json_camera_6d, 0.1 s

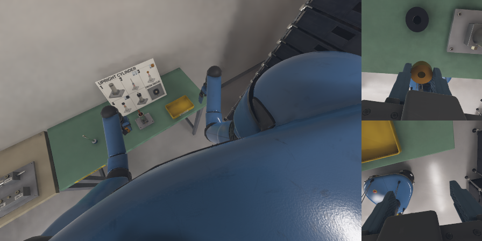R 180 -156 881, 0 44 90, 86 -46 22, 94. L -353 61 831, 0 44 90, 89 -40 20, 36. Base. Camera 1750, 0 -44 -90
{"right": {"position": [0.180, -0.156, 0.881], "rotation": [-0.508, -0.773, 0.380, 0.861, -0.456, 0.225], "gripper": 0.094}, "left": {"position": [-0.353, 0.061, 0.831], "rotation": [-0.448, -0.802, 0.395, 0.894, -0.402, 0.199], "gripper": 0.036}, "base": [0.000, 0.000, 0.000]}

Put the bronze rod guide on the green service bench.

{"right": {"position": [0.179, -0.156, 0.880], "rotation": [-0.508, -0.773, 0.380, 0.861, -0.456, 0.224], "gripper": 0.094}, "left": {"position": [-0.354, 0.084, 0.873], "rotation": [-0.449, -0.803, 0.392, 0.893, -0.402, 0.201], "gripper": 0.000}, "base": [0.000, 0.000, 0.000]}
